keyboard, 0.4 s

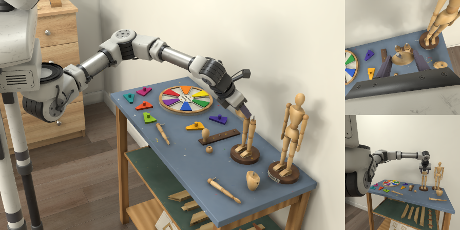R 270 778 1285, 55 78 30, 48 0 -87, 56. Base. Camera 993, 2 53 85, 100 -4 0

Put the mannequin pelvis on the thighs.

> d12 w6 x10
